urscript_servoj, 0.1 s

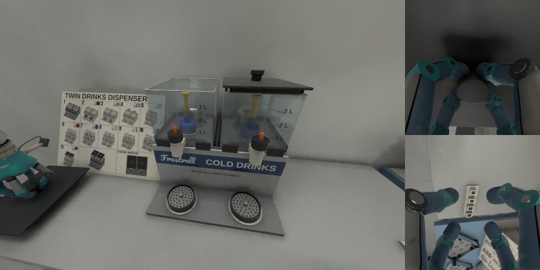R joints 71 50 -64 133 70 -101 112, 369 -171 1017, 28 -8 -96, 91 -31 29, 42, tips 0 -28 123, 28 0 123, 0 28 123, -28 0 123. L joints 46 105 -120 109 -101 14 -3, 130 598 789, 1 0 -100, 94 -34 1, 18, tips 0 15 120, 14 0 120, 0 -16 121, -17 0 120. Torso joints 503. Base. Head 30 30. Camera 154 46 1121, 75 44 -50, 51 -86 0
servoj([1.2340, 0.8744, -1.1151, 2.3173, 1.2170, -1.7604, 1.9477]) # right
rq_move(169) # right
set_thumb([0.000, -0.028, 0.123]) # right
set_index([0.028, 0.000, 0.123]) # right
set_middle([0.000, 0.028, 0.123]) # right
set_ring([-0.028, 0.000, 0.123]) # right
servoj([0.8058, 1.8319, -2.0977, 1.8963, -1.7584, 0.2428, -0.0560]) # left
rq_move(219) # left
set_thumb([0.000, 0.015, 0.120]) # left
set_index([0.014, 0.000, 0.120]) # left
set_middle([0.000, -0.016, 0.121]) # left
set_ring([-0.017, 0.000, 0.120]) # left
set_torso([0.503])
set_base([0.000, 0.000, 0.0000])
set_head([0.5309, 0.5246])

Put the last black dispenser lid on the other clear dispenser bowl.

servoj([1.2334, 0.8753, -1.1150, 2.3180, 1.2166, -1.7597, 1.9474]) # right
set_index([0.027, 0.000, 0.123]) # right
servoj([0.8647, 1.9820, -2.0415, 2.0030, -1.6492, 0.3720, -0.1977]) # left
rq_move(249) # left
set_thumb([0.000, -0.003, 0.108]) # left
set_index([-0.010, 0.001, 0.103]) # left
set_middle([-0.001, 0.011, 0.101]) # left
set_ring([0.011, 0.001, 0.101]) # left
set_base([0.000, 0.000, 0.0005])
